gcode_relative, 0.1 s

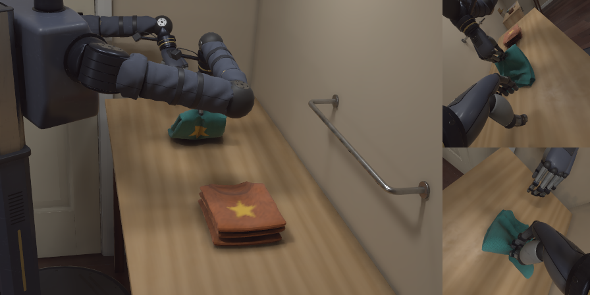R 488 -93 123, -19 -35 -92, 42 82 -39, 0, tips 15 37 125, 22 50 126, 6 50 125, -13 47 121, -27 49 110. L 544 128 108, -2 -9 -100, 23 97 -9, 60, tips 15 -9 124, 21 -84 125, 4 -84 125, -12 -85 122, -28 -87 109. Camera -617 -1355 864, 62 64 -46, 75 -66 7

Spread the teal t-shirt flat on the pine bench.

T1 G91 G1 X0.9 Y2.0 Z3.5 A-0.9 B0.6 C0.2 S0.0
T2 G91 G1 X0.0 Y0.0 Z0.0 A0.0 B0.0 C0.0 S59.7
